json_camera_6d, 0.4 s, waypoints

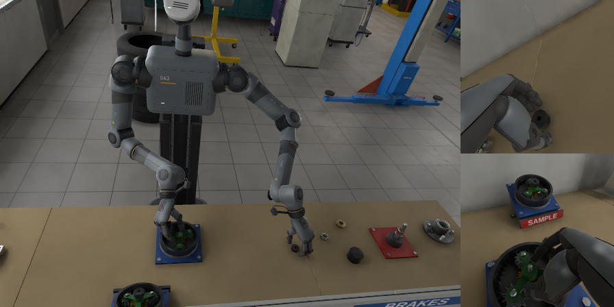R -201 300 1170, 41 85 34, -56 52 -64, 23, tips 17 20 124, 26 73 125, 6 45 71, -13 41 62. L 259 368 1234, -13 78 61, -61 -55 57, 46, tips 17 -15 124, 26 -78 125, 6 -78 125, -13 -40 67. Base. Camera 1034, 13 -78 -62
{"right": {"position": [-0.201, 0.300, 1.170], "rotation": [0.720, -0.075, -0.690, -0.560, 0.524, -0.642], "gripper": 0.023, "thumb": [0.017, 0.020, 0.124], "index": [0.026, 0.073, 0.125], "middle": [0.006, 0.045, 0.071], "ring": [-0.013, 0.041, 0.062]}, "left": {"position": [0.259, 0.368, 1.234], "rotation": [-0.779, 0.301, -0.550, -0.613, -0.551, 0.567], "gripper": 0.046, "thumb": [0.017, -0.015, 0.124], "index": [0.026, -0.078, 0.125], "middle": [0.006, -0.078, 0.125], "ring": [-0.013, -0.040, 0.067]}, "base": [0.000, 0.000, 0.000]}

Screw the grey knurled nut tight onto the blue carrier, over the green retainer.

{"right": {"position": [-0.201, 0.300, 1.170], "rotation": [0.720, -0.076, -0.690, -0.560, 0.524, -0.642], "gripper": 0.023, "thumb": [0.017, 0.019, 0.124], "index": [0.025, 0.073, 0.125], "middle": [0.006, 0.044, 0.074], "ring": [-0.013, 0.040, 0.069]}, "left": {"position": [0.259, 0.369, 1.234], "rotation": [-0.779, 0.301, -0.550, -0.613, -0.550, 0.567], "gripper": 0.039, "thumb": [0.017, -0.021, 0.124], "index": [0.025, -0.072, 0.125], "middle": [0.006, -0.072, 0.125], "ring": [-0.013, -0.040, 0.068]}, "base": [0.000, 0.000, 0.000]}
